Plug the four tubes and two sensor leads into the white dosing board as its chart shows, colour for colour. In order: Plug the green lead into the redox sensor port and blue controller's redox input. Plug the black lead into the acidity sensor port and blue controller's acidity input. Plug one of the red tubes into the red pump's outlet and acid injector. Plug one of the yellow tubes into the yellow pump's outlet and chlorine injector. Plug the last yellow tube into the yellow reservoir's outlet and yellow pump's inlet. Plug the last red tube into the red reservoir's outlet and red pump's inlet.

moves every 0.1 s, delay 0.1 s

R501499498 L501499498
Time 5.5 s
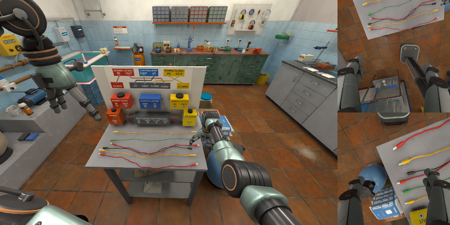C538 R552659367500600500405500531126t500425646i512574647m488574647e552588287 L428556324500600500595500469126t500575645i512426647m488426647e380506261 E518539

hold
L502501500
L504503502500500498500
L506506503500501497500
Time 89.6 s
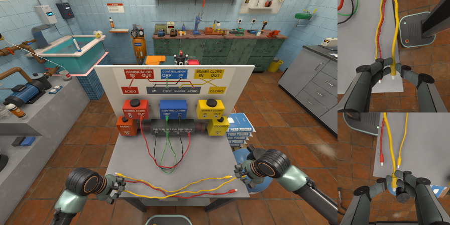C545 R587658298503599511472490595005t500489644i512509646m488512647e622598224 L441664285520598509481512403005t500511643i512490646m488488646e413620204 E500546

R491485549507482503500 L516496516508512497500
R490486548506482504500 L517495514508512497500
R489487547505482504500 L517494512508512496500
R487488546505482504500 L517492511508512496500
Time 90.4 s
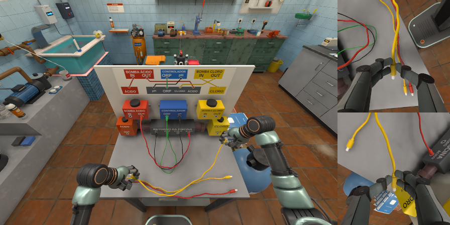C545 R577647339480595523431470565005t500489644i512509646m488512647e597619254 L456659297533592521452536420005t500511643i512490646m488488646e431626207 E500546

R466505529505482505500 L513489504506510495500
R459511521504482505500 L512490503506509495500
R455516514504483505500 L512490502505508495500
R452520507504484504500 L511491501505507495500
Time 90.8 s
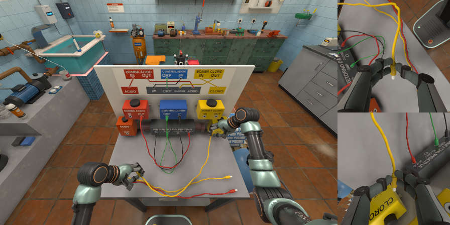C545 R562650354465591521418460540005t500489644i512509646m488512647e582621267 L463655299544586525443548433005t500511643i512490646m488488646e433627208 E500546

R450522503504485504500 L511491502505507495500
R451522500503486504500 L510491502504507496500
R451523499503486504500 L511491502504508495500
R451524499503487504500 L513490502505508494500
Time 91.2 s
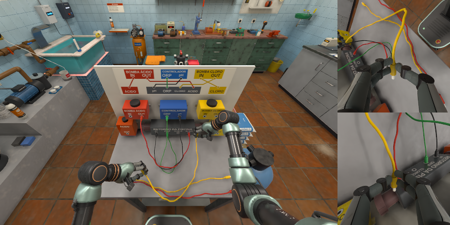C545 R542659357456588516414453519005t500489644i512509646m488512647e567624269 L468651300552582525440556442005t500511643i512490646m488488646e434627210 E500546

R453524500502488504500 L514489503505509494500
R460520502501490503500 L515487503505510493500
R468516504501492503500 L516487503505511493500
R480509505501495502500 L513489502504509494500
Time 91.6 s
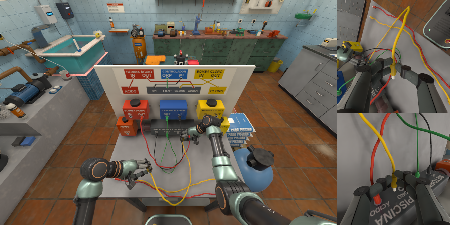C545 R522669357448585510415448502005t500489644i512509646m488512647e554623272 L474646302562575523439565455005t500511643i512490646m488488646e435628213 E500546

R492504504 L510492501503507495500
R499499502 L505495500
R500499499 L502498499
R500498499501500500500
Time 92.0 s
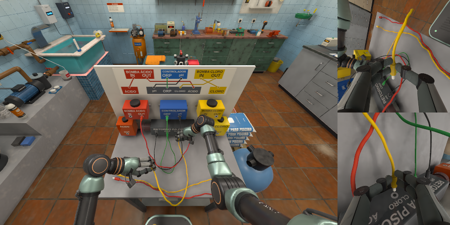C545 R516672359447584508415447498005t500489644i512509646m488512647e551621274 L479643303569569520439571464005t500511643i512490646m488488646e436629216 E500546

R500499499
hold
hold
hold
hold
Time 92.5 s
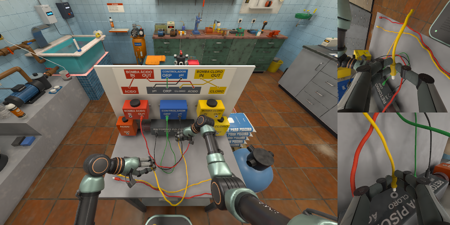C545 R516672359447584509415447497005t500489644i512509646m488512647e551621274 L479643303569569520439571464005t500511643i512490646m488488646e436629216 E500546

L501499499
hold
hold
L500500499
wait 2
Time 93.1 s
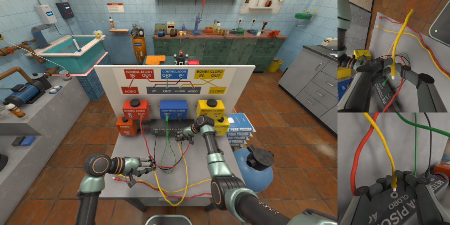C545 R516672359447584509415447497005t500489644i512509646m488512647e551621274 L479643303569569520439571464005t500511643i512490646m488488646e436629216 E500546

R501499503500499500500
R501499507
R501498509500499500500
R500499508
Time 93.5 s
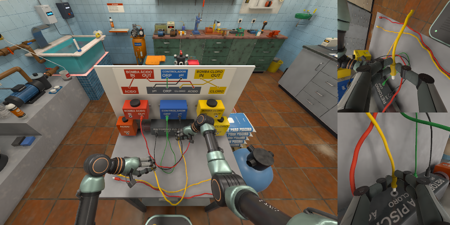C545 R517672361446584508416447497005t500489644i512509646m488512647e551620276 L479643303569569520439571464005t500511643i512490646m488488646e436629216 E500546

R500499507
R500499506
R501498506
R501499507
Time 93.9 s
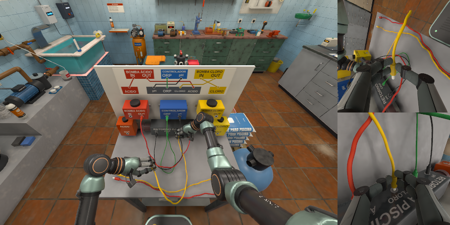C545 R516672364446584507416446496005t500489644i512509646m488512647e552618280 L479643303569569520439571464005t500511643i512490646m488488646e436629217 E500546

R500499507
hold
hold
hold
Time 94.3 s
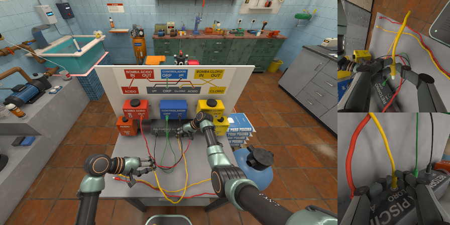C545 R517672366446584507416446496005t500489644i512509646m488512647e552617282 L479643303569569520439571464005t500511643i512490646m488488646e436630217 E500546

R500499506
R500499509
R501498511
R501498513
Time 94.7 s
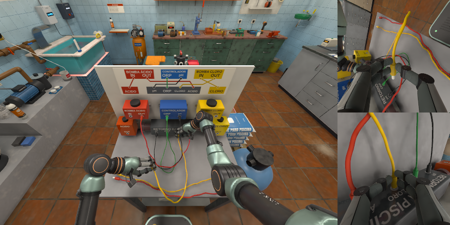C545 R516672367446584506416446496005t500489644i512509646m488512647e552616284 L479643304569569520439571464005t500511643i512490646m488488646e436630218 E500546

R500499513
R500499511
hold
hold
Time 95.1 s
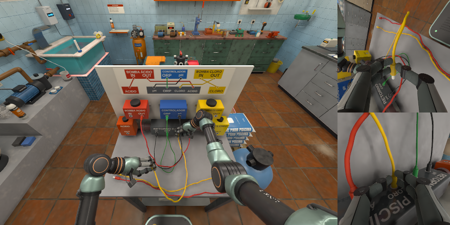C545 R516672369446584506416446496005t500489644i512509646m488512647e552615287 L479643304569569520439571464005t500511643i512490646m488488646e436630219 E500546

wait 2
R501499508
R501499505
R500499503
R500499500
R500499499
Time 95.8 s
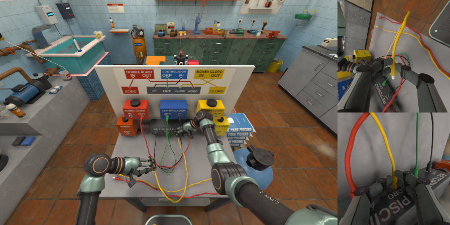C545 R517672367446584507416446496005t500489644i512509646m488512647e552616284 L479643303569569520439571464005t500511643i512490646m488488646e436630217 E500546

R500500498
hold
hold
R500499502
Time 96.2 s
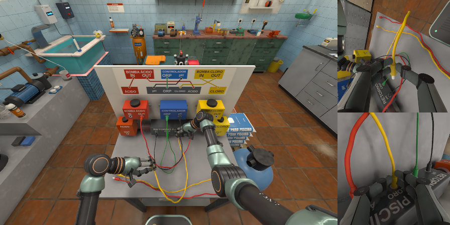C545 R517672366446584508416447496005t500489644i512509646m488512647e552617282 L479643303569569520439571464005t500511643i512490646m488488646e436629217 E500546

R500499506
R500499509
R500499511
R500499512
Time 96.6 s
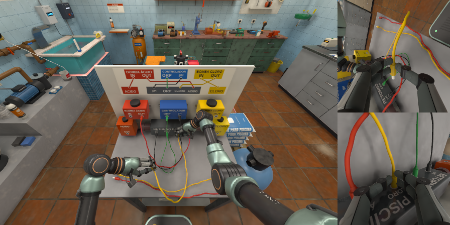C545 R516672368446584507416446496005t500489644i512509646m488512647e552615285 L479643303569569520439571464005t500511643i512490646m488488646e436630218 E500546

hold
hold
hold
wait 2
R500499509
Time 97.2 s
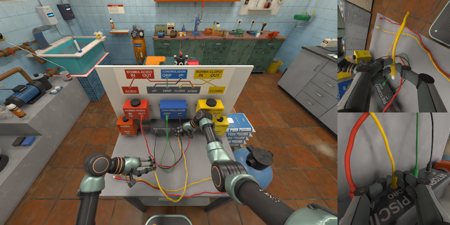C545 R516672369446584506416446496005t500489644i512509646m488512647e552614288 L479643304569569520439571465005t500511643i512490646m488488646e436630219 E500546

R500499506
R500499503
R500499501
R500499499
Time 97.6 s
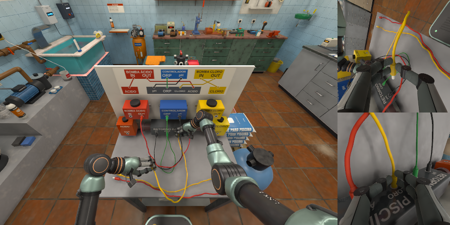C545 R517672367446584507416446496005t500489644i512509646m488512647e552616284 L479643303569569520439571464005t500511643i512490646m488488646e436630217 E500546

R500499498
hold
hold
hold
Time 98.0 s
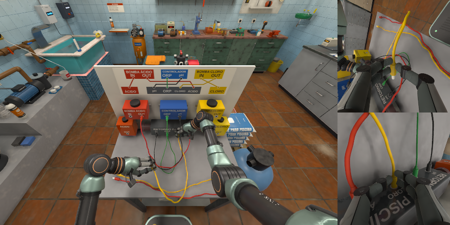C545 R517672366446584508416447496005t500489644i512509646m488512647e552617282 L479643303569569520439571464005t500511643i512490646m488488646e436629216 E500546

Rt500527483i500477487m500474486
Rt500514493i500490494m500487493
Rt500496500i500505499m500503498
Rt500490502i500511500m500508499
Rt500488502i500511500m500508499
Rt500489502m500507500
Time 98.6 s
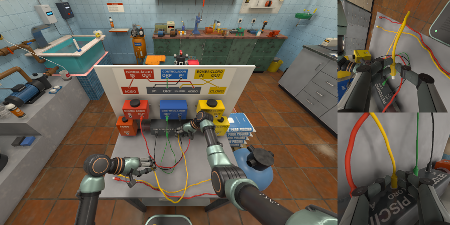C545 R517672366446584508416447496011t500486644i512513646m488515646e552617282 L479643303569569520439571464005t500511643i512490646m488488646e436629216 E500546

Rt500492501i500503500m500503500
hold
hold
hold
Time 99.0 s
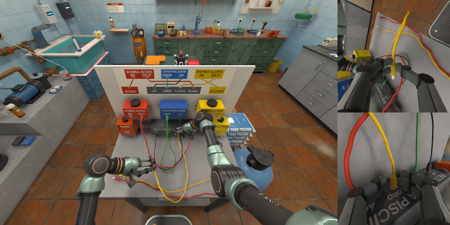C545 R517672366447584508415447496029t500475646i512521646m488521646e552617282 L479643303569569520439571464005t500511643i512490646m488488646e436629216 E500546

Rt500499500
Rt500501500
R504496498m500499500
R509488496
R516483488500504499500t500502500
R522483476501509498500
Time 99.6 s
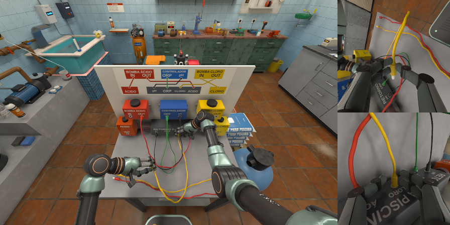C545 R518670365447584508415447496028t500476646i512521646m488521646e553617281 L479643303569569520439571464005t500511643i512490646m488488646e436629216 E500546

R526487466501514497500t500502500
R526492461501516496500
R524497460500517495500
R523499461500518494500
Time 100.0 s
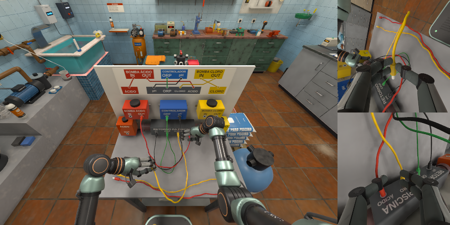C545 R529664353453586518414451511026t500478646i512521646m488520646e556626264 L479643303569569520439571464005t500511643i512490646m488488646e436629216 E500546

R523501462500519494500
R522502464499518495500
R521502465498518495500
R521502466498518494500
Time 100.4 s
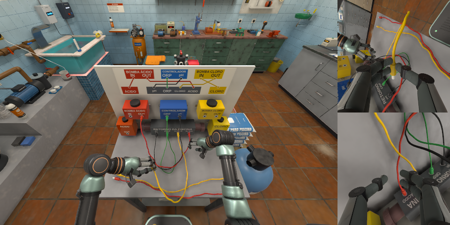C545 R537665340465589528415457531025t500478646i512521646m488520646e558631244 L479643303569569520439571464005t500511643i512490646m488488646e436629217 E500546

R520502468498518494500
R519503470497518495500 L500499499
R519503473497518495500
R519503477496518495500
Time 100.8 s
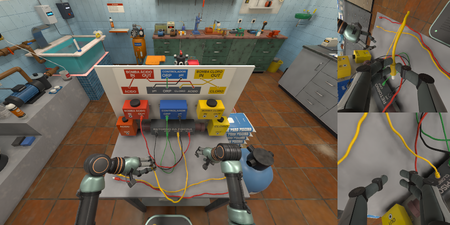C545 R548666325482593533426466557025t500478646i512521646m488520646e558632229 L479643303569569520439571464005t500511643i512490646m488488646e436630217 E500546

R517503481495518496500
R516503485494518496500
R515504488494518496500
R514503493494518497500
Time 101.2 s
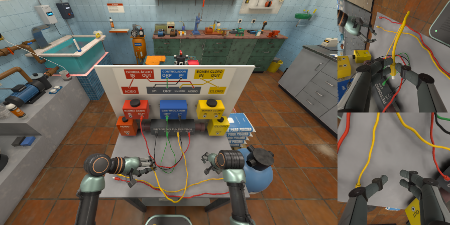C545 R556668317496596529442475577025t500478646i512521646m488520646e557631223 L479643303569569520439571464005t500511643i512490646m488488646e436630217 E500546

R513503496493517498500
R512503499492517499500
R510503501492518500500
R508502503492517500500
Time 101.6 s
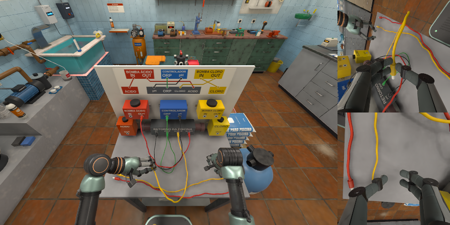C545 R561669314506598519463485592025t500478646i512521646m488520646e558631227 L479643303569569520439571464005t500511643i512490646m488488646e436630217 E500546

R507501503492517500500
R507501503492516501500
R506501503494514502500
R504501502496510502500
